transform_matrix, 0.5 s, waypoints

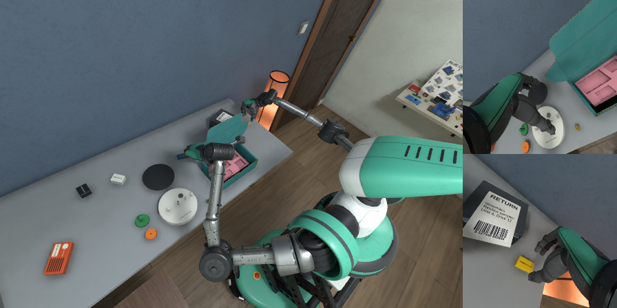R 744 -178 69, 0 -1 -100, 100 5 0, 44, tips 12 2 124, 21 61 126, 4 61 125, -10 40 66, -21 39 60. L 515 300 220, 0 0 -100, -100 0 0, 96, tips 15 12 123, 21 -106 124, 4 -106 125, -13 -107 122, -28 -104 102. Base. Camera 132 600 904, 40 -49 -78, -63 -77 15
right matrix: -0.053 0.999 -0.002 0.744 0.999 0.053 -0.007 -0.178 -0.007 -0.002 -1.000 0.069; gripper: 0.044; thumb: 0.012 0.002 0.124; index: 0.021 0.061 0.126; middle: 0.004 0.061 0.125; ring: -0.010 0.040 0.066; little: -0.021 0.039 0.060
left matrix: 0.000 -1.000 0.000 0.515 -1.000 0.000 0.000 0.300 0.000 0.000 -1.000 0.220; gripper: 0.096; thumb: 0.015 0.012 0.123; index: 0.021 -0.106 0.124; middle: 0.004 -0.106 0.125; ring: -0.013 -0.107 0.122; little: -0.028 -0.104 0.102
base: 0.000 0.000 0.000

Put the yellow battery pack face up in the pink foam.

right matrix: -0.062 0.998 -0.005 0.743 0.998 0.062 0.001 -0.177 0.001 -0.005 -1.000 0.014; gripper: 0.043
